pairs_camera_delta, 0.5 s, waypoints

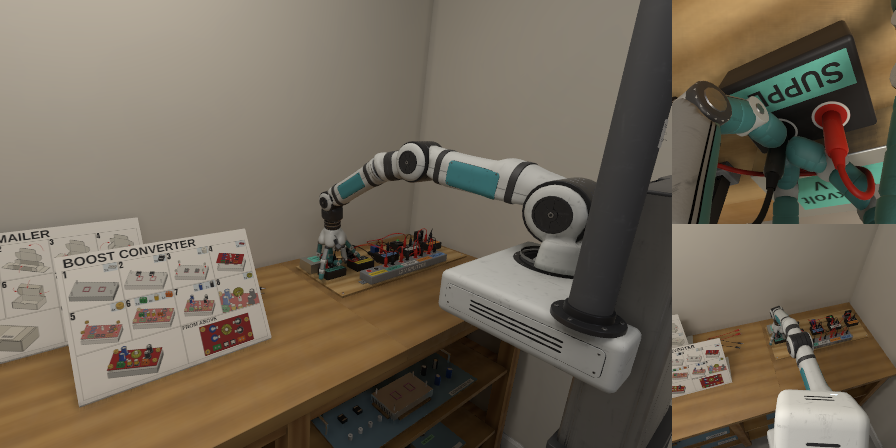R -10 147 1361, 2 91 41, -73 -27 62, 7, tips 0 -11 132, 95 -31 142, 6 7 129, -7 12 133, -101 -33 139. Base. Camera 570, 4 -96 -28

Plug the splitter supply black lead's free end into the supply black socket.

position x=+0 y=+1 z=+0 rotation rx=-0.1 ry=+0.0 rz=+0.2 grip=+18 thumb thumb_x=+0 thumb_y=-8 thumb_z=+0 index index_x=+17 index_y=-6 index_z=-13 middle middle_x=+7 middle_y=+11 middle_z=+5 ring ring_x=-5 ring_y=+3 ring_z=-1 little little_x=-10 little_y=-3 little_z=-9 | base forward=+0 left=+0 turn_left=+0.0
